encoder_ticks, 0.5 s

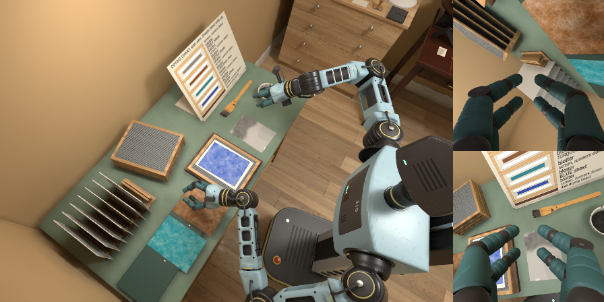R joints 85 79 -67 129 -114 79 -11, 503 -302 1052, 67 -5 -74, -38 -88 -28, 24, tips 18 -20 131, 19 20 131, -19 20 131, -19 -20 131. L joints 54 33 -67 107 -1 -80 17, 622 125 944, 90 13 -41, -34 80 -49, 15, tips 19 15 131, 19 -16 131, -19 -16 131, -19 16 131. Torso joints 643. Base. Camera 428 355 1853, 13 -44 -89, -93 -36 4
3012,2950,1287,3519,756,2951,1923,24,18,-20,131,19,20,131,-19,20,131,-19,-20,131,2659,2419,1291,3268,2033,1143,2237,15,19,15,131,19,-16,131,-19,-16,131,-19,16,131,643,0,0,2048

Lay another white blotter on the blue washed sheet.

3012,2950,1288,3519,756,2952,1923,24,18,-20,131,19,20,131,-19,19,131,-19,-20,131,2704,2517,1213,3170,1941,1350,2091,15,19,16,130,19,-16,131,-19,-16,131,-19,16,131,643,0,0,2048
